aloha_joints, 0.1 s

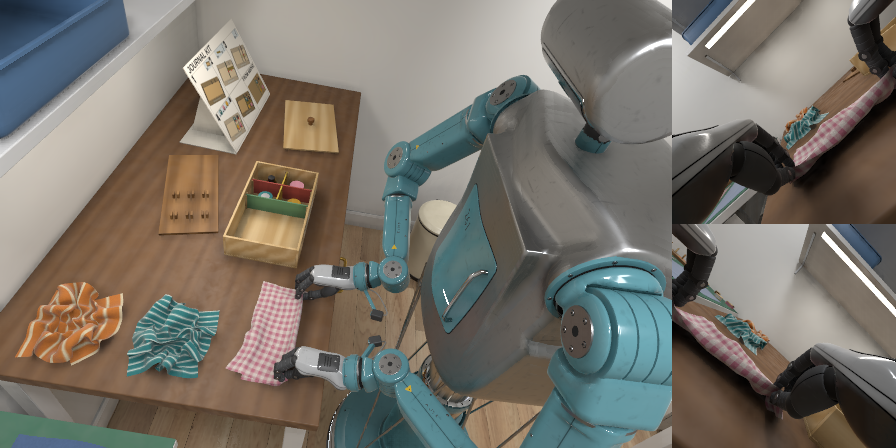R joints 35 27 -101 100 -43 -85 109, 388 -88 34, 54 -1 -84, 84 -1 54, 0, tips 18 42 123, 23 55 126, 5 50 123. L joints 1 25 -55 101 -60 -53 89, 393 108 29, 54 -2 -84, -84 2 -54, 0, tips 15 -45 122, 20 -56 125, 4 -54 123. Torso joints 401. Base. Camera 377 501 853, -4 -72 -70, -99 -8 14
[0.020, 0.440, -0.969, 1.768, -1.056, -0.925, 1.553, 0.00, 0.015, -0.045, 0.122, 0.020, -0.056, 0.125, 0.004, -0.054, 0.123, 0.612, 0.475, -1.762, 1.751, -0.747, -1.479, 1.905, 0.00, 0.018, 0.042, 0.123, 0.023, 0.055, 0.126, 0.005, 0.050, 0.123, 0.401, 0.000, 0.000, 0.000]

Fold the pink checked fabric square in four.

[0.013, 0.441, -0.971, 1.764, -1.077, -0.926, 1.566, 0.00, 0.018, -0.063, 0.113, 0.020, -0.041, 0.118, 0.004, -0.051, 0.121, 0.607, 0.475, -1.764, 1.749, -0.751, -1.479, 1.908, 0.00, 0.018, 0.064, 0.113, 0.020, 0.037, 0.117, 0.004, 0.046, 0.121, 0.401, 0.000, 0.000, 0.000]
